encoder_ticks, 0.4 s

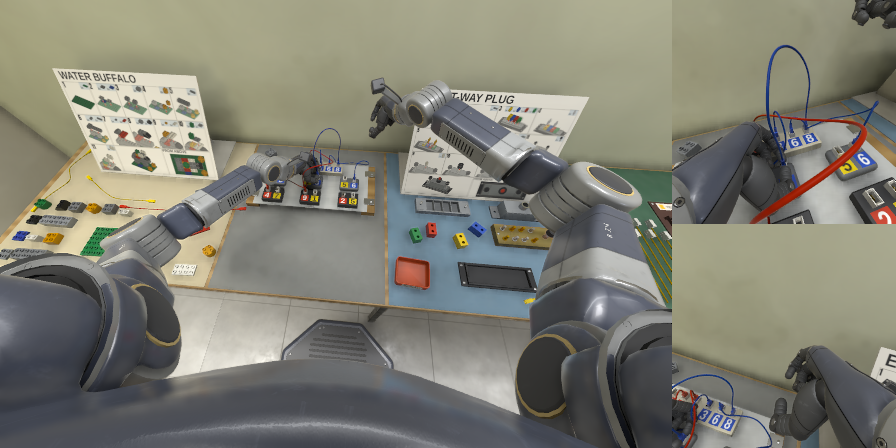R joints 24 77 -84 64 58 -42 59, 697 -40 204, 12 44 -89, 99 -6 10, 18, tips 16 24 106, 17 70 108, 6 44 74, -10 40 66, -21 39 60. L joints 42 53 -88 67 58 -28 38, 630 115 47, 7 -51 -86, -100 -4 -6, 0, tips 19 -35 106, 19 -56 108, 7 -44 65, -10 -42 58, -22 -41 53. Torso joints 582. Base. Camera 101 6 664, 49 5 -87, 9 -100 0
2319,2921,1092,2779,2713,1570,2714,18,16,24,106,17,70,108,6,44,74,-10,40,66,-21,39,60,2523,2655,1051,2812,2712,1724,2479,0,19,-35,106,19,-56,108,7,-44,65,-10,-42,58,-22,-41,53,582,0,0,2048

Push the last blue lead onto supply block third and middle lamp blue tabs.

2321,2921,1091,2781,2712,1570,2715,18,17,24,106,17,70,108,6,44,74,-10,40,66,-21,39,60,2536,2668,1056,2840,2718,1695,2480,5,17,-33,107,17,-63,108,7,-42,72,-10,-40,68,-21,-39,60,582,0,0,2048
